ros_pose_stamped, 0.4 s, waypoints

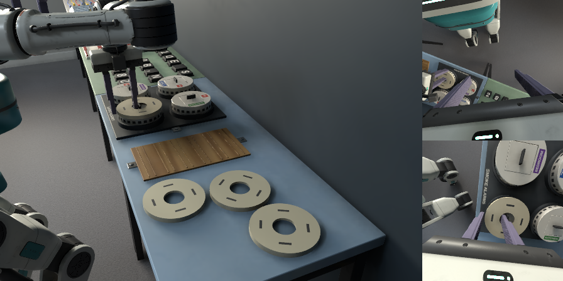R 359 -222 49, 0 0 -100, 86 -52 0, 51. L 328 89 285, 0 0 -100, 0 100 0, 128. Base. Camera -248 -979 483, 69 52 -51, 59 -81 -2
right_pose: {position: {x: 0.3590, y: -0.2217, z: 0.0489}, orientation: {x: 0.871, y: 0.491, z: 0.000, w: 0.002}}
right_gripper: {position: 0.0505}
left_pose: {position: {x: 0.3275, y: 0.0892, z: 0.2846}, orientation: {x: 0.000, y: -1.000, z: 0.000, w: 0.000}}
left_gripper: {position: 0.1280}
base: {forward: 0.0000, left: 0.0000, turn_left: 0.000}

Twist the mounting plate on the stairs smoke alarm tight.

right_pose: {position: {x: 0.3788, y: -0.2342, z: 0.0667}, orientation: {x: 0.873, y: 0.487, z: 0.000, w: 0.002}}
right_gripper: {position: 0.0905}
left_pose: {position: {x: 0.3275, y: 0.0892, z: 0.2847}, orientation: {x: 0.000, y: -1.000, z: 0.000, w: 0.000}}
base: {forward: 0.0006, left: -0.0001, turn_left: 0.001}
